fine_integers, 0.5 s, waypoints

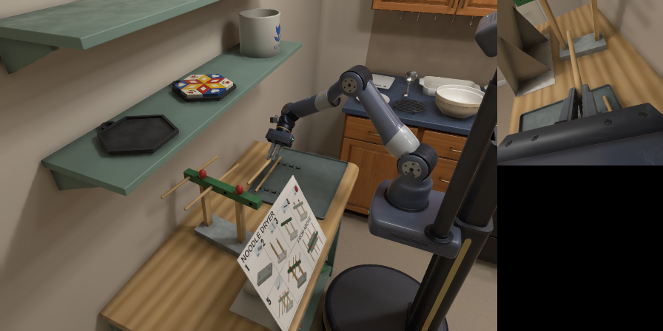R 605 52 1037, 7 80 -59, 100 -9 0, 10. Base. Camera 142 1182 1865, 37 -73 -58, -90 -44 -2
60464,5151,103678,-17413,-15909,-8825,1023,0,0,0

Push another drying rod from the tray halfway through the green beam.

59590,16366,110449,-17895,-15514,-9050,23,0,7,1
